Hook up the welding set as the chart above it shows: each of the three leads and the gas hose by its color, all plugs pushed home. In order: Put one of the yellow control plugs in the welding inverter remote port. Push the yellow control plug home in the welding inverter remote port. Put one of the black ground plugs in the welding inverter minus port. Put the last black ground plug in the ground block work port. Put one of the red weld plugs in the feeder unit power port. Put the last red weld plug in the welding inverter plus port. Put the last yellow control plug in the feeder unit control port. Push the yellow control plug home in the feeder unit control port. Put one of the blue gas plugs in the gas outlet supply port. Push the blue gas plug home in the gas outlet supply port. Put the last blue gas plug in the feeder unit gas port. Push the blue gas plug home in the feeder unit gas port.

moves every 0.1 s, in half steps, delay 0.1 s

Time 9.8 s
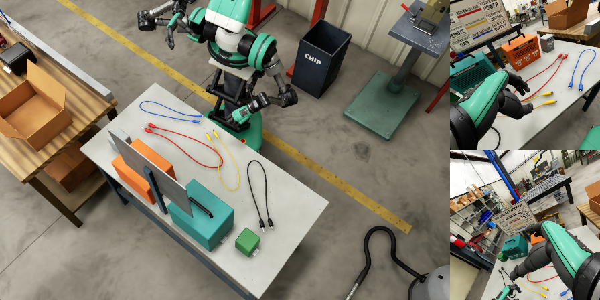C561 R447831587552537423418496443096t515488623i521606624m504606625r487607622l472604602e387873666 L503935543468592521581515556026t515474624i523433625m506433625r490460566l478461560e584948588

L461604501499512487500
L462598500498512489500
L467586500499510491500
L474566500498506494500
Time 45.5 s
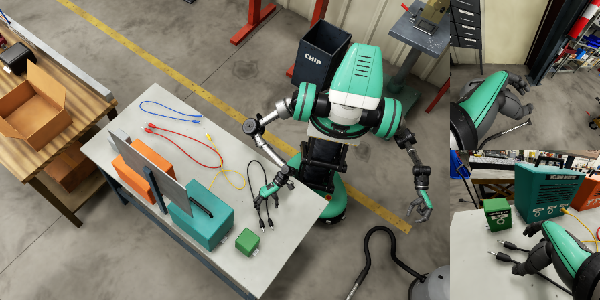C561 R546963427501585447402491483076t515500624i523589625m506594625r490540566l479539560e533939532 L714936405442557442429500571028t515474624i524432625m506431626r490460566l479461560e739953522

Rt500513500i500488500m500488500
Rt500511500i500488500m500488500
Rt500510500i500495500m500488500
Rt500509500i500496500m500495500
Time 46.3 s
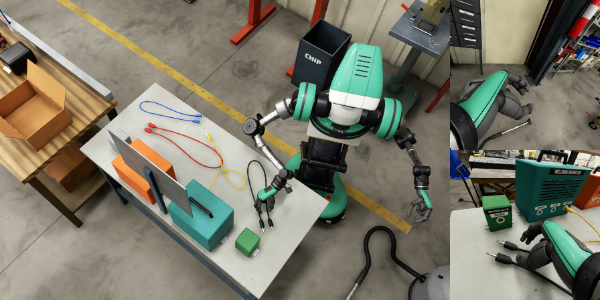C561 R545966426501584446402490483033t515522624i524570625m506570625r490540566l479539560e533939532 L714936405442557442429500571028t515474624i524432625m506431626r490460566l479461560e739953522

Rt499500500i500501500
Rt500499500
Ri500501500
Rl500501500
hold
R499500498
R492512479494498500500
R480528452484496500500
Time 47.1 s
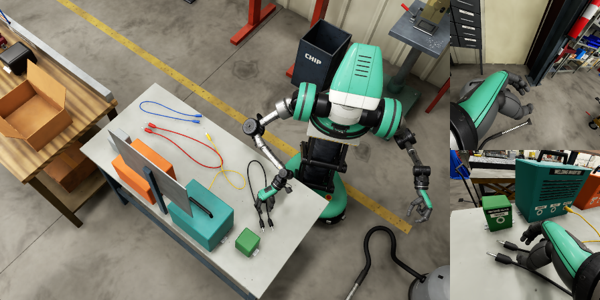C561 R545966426501584446402490483030t515524624i524570625m506569625r490540566l479539560e533939532 L714936405442557442429500571028t515474624i524432625m506431626r490460566l479461560e739953522

R478544442481494499500
R482552451484494500500
R490552472490496501500
R495546489
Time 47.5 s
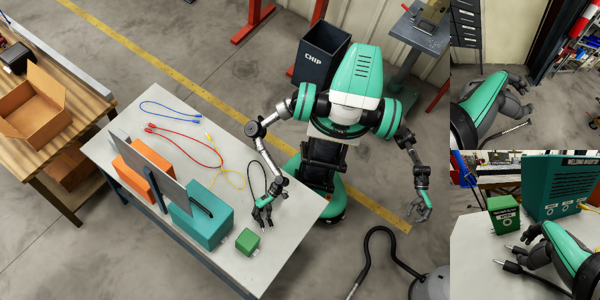C561 R542973416503578438402489481030t515524624i524570625m506569625r490540566l479539560e536942530 L714936405442557442429500571028t515474624i524432625m506431626r490460566l479461560e739953522

R499530498
hold
hold
hold
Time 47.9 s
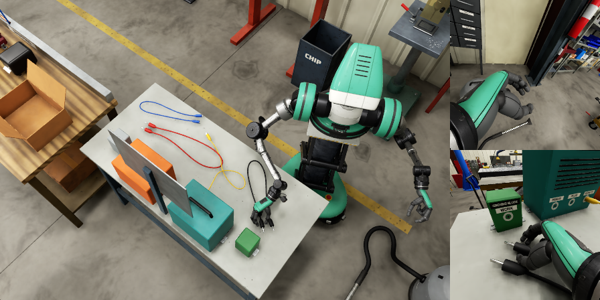C561 R541979414503577436403488481030t515524624i524570625m506569625r490540566l479539560e537944531 L714936405442557442429500571028t515474624i524432625m506431626r490460566l479461560e739953522

Rt500503500i500497500m500496500
Rt500508500i500491500m500495500
Rt500509500i500490500m500495500
Rt500503500i500495500m500494500
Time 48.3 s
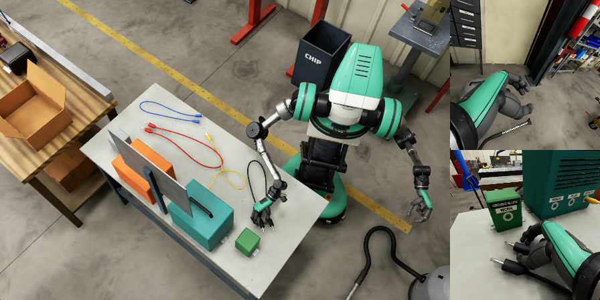C561 R541979414503577436403488481025t515527624i524566625m506568626r490540566l479539560e537944531 L714936405442557442429500571028t515474624i524432625m506431626r490460566l479461560e739953522

Rt500498500i500501500m500494500
Rm500494500
Rt501511497i499493498m499495498r500500499l500500499
Rt503527491i498484495m499488494r500500497l500500497
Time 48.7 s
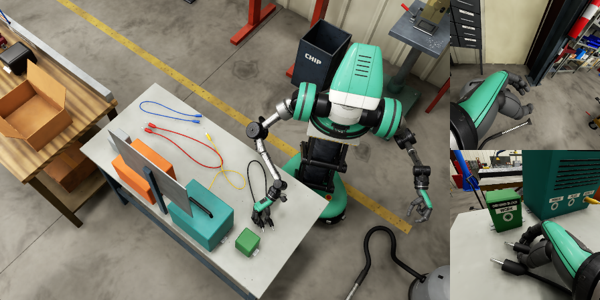C561 R541979414503577436403488481021t515528624i524564626m507563626r490540566l479539560e537944531 L714936405442557442429500571028t515474624i524432625m506431626r490460566l479461560e739953522

Rt505539482i497478492m498481490l501500497
Rt505539480i496478491m499481490r500500497
Rt506539480i495478491m499480490r500500497l501501498
Rt506539480r500500497l500500498
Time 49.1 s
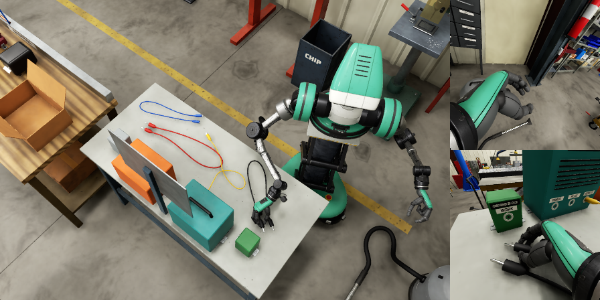C561 R541979414503577436403488481014t514532624i525561625m506562625r490540563l479539557e537944530 L714936405442557442429500571028t515474624i524432625m506431626r490460566l479461560e739953522

Rt506538481m498481491r500500497l500500498
Rt505536483i496479492m500482492r500500497l500500498
Rt505533486i497481493m501484493l500501498
R502502506501502498500t505529488i498482494m502486494r500501498l500501498
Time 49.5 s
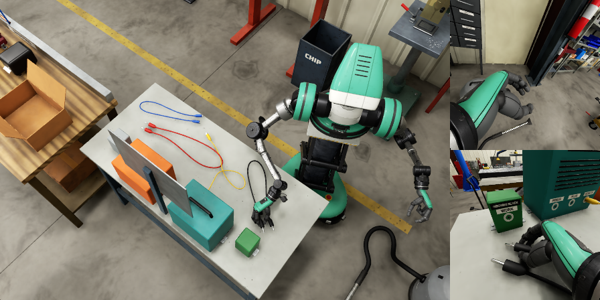C561 R541979414503577436403488481014t514532624i523561626m504562625r490540559l479540554e537944530 L714936405442557442429500571028t515474624i524432625m506431626r490460566l479461560e739953522

R501484512499504496500t504528489i499483494l500501498e490490507
R500464521498506494500t504526491i498485495m500487495r499501498
R498442530497508490500t503518495i498489497m500491497l500501498
R496438538498512486500t503516495i498491497m500492497r500501499
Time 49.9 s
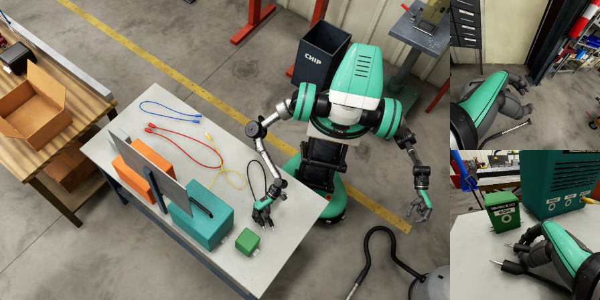C561 R541976416503576435402490483015t514531624i525560626m506561625r490541557l478541552e536942532 L714936404442557442429500571028t515474624i524432625m506431626r490460566l479461560e739953522

R488442545495518481500t503516496m500492497r500502499
R479456550493524475500t502515496i498492497m499493497
R474470549494526472500
R473480545494526472500t503514497m500494498e486482531
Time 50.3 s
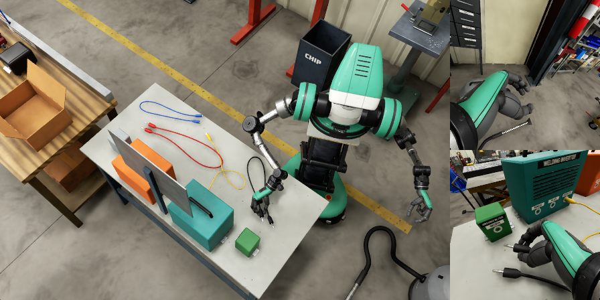C561 R539965425505574432400502495016t513530625i524559626m506561626r490543556l478542551e532939538 L714936405442557442429500571028t515474624i524432625m506431626r490460566l479461560e739953522

R471488544494526472500
R471492544492526473500t503512497i499494498m500495498
R471496544492526473500t502510497r500500501l500500501
R470496542494528472500t502508498i499495499m499496498r500500502l501499502
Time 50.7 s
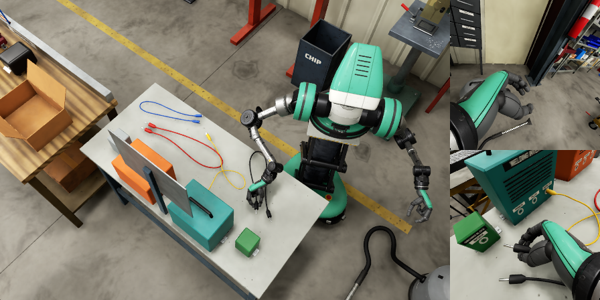C561 R533962434507569428403522513016t513530625i524559626m507562626r490543556l478542550e530936545 L714936405442557442429500571028t515474624i524432625m506431626r490460566l479461560e739953522

R470498542494528472500r500499503l501499503
R472502541494526472500t502511497i499494498m500495498e498490538
R470506542492526473500l500500501e501492539
R469506538492526473500r500500499l500500499e505500534
